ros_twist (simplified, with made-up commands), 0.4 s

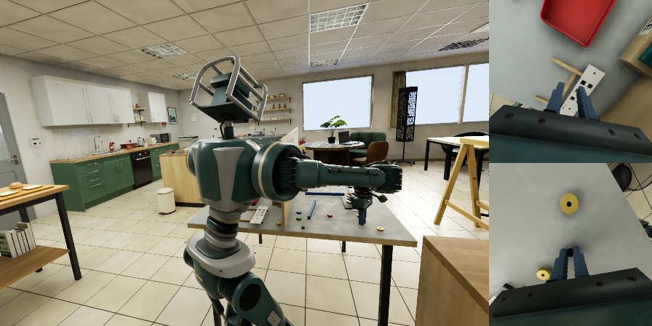R 542 -268 12, 0 0 -100, -100 -4 0, 12. L 311 221 111, 0 1 -100, 75 -66 0, 26. Base. Camera -443 -628 492, 64 75 -19, 75 -66 -7

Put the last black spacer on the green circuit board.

right_twist: {linear: {x: 0.000, y: 0.000, z: 0.060}, angular: {x: 0.00, y: 0.00, z: 0.00}}
right_gripper: {position: 0.000}
left_twist: {linear: {x: 0.000, y: 0.000, z: 0.000}, angular: {x: 0.00, y: 0.00, z: 0.00}}
left_gripper: {position: 0.026}
cmd_vel: {linear: {x: 0.000, y: 0.000}, angular: {z: 0.000}}
